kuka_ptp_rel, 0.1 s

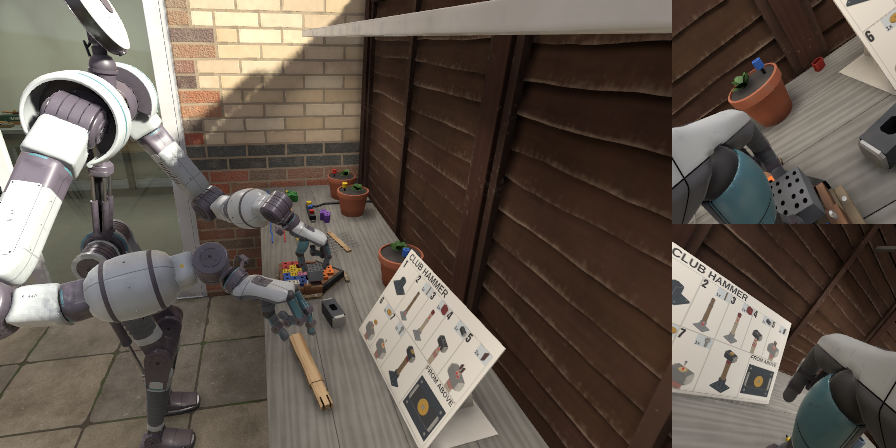R joints -18 46 17 121 -4 -54 58, 518 -599 950, 37 -28 -88, 76 -46 47, 36, tips 22 19 153, 22 96 155, 8 54 93. L joints 37 3 -53 94 -6 -86 52, 628 -164 857, 2 1 -100, -100 2 -2, 28, tips 22 -24 153, 22 -90 155, 9 -56 79. Torso joints 561. Base. Camera 453 -1340 1571, 19 89 -42, 98 -20 2

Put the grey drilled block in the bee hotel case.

R: GRIP(35.9)
L: PTP_REL {A1 0.02, A2 -0.02, A3 0.00, A4 -0.07, A5 0.01, A6 0.04, A7 0.00}
L: GRIP(13.3)
